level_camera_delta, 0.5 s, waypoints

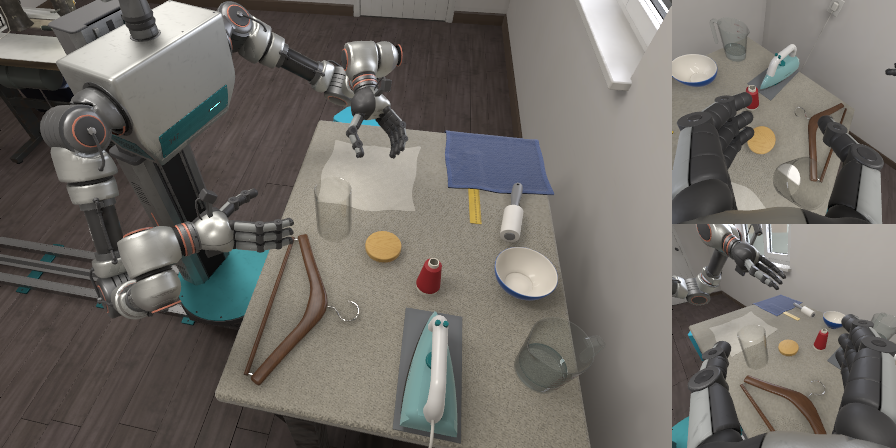R -154 617 553, 81 20 55, 58 -10 -81, 126, tips 0 -74 145, 23 72 146, 0 72 146, -23 72 146. L 85 628 755, 18 51 -84, -93 -20 -32, 77, tips 0 50 145, 23 -44 147, 0 -44 147, -23 -44 147. Camera 944, -2 76 64, 100 3 0

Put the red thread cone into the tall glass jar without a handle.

R550562584504490504500t500500500i500501500m500501500r500501500 L562561419520495499488t500496499i500502499m500502499r500502499
